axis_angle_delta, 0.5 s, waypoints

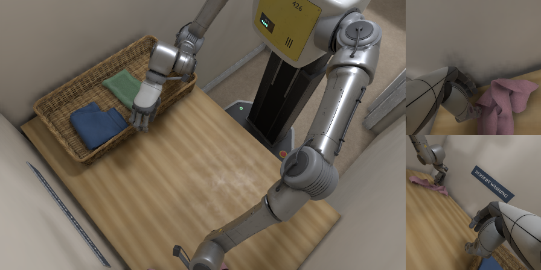R 614 -48 182, 23 12 -97, 86 45 26, 35, tips 14 25 134, 25 76 136, 6 76 135, -12 76 132. L 830 455 40, 2 1 -100, -89 -46 -2, 32, tips 15 -27 134, 25 -75 136, 6 -75 135, -12 -75 131. Base. Camera 809 440 1089, -31 -34 -89, -80 60 6

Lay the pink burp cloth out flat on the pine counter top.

right position: 0.0 0.0 0.0; gripper: 3.5; thumb: 0.0 0.0 0.0; index: 0.0 0.0 0.0; middle: 0.1 0.1 0.0; ring: 0.0 0.0 0.0
left position: 0.3 0.1 -2.1; rotation: -0.37 0.93 -0.08 1.2; gripper: 3.2; thumb: 0.0 0.0 0.0; index: 0.0 0.0 0.0; middle: 0.0 0.1 -0.1; ring: 0.0 0.0 0.0
base: 0.0 0.0 0.0
